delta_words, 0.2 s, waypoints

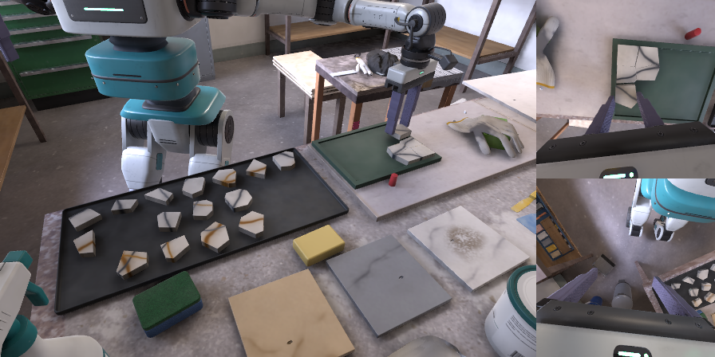R -599 217 687, 0 100 0, 98 0 -21, 128. L 335 449 752, 1 100 0, -81 1 -59, 50. Camera 508, -1 64 77, 100 2 0

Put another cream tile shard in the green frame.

R right 1 cw 1 L down 4 cw 1 close 4
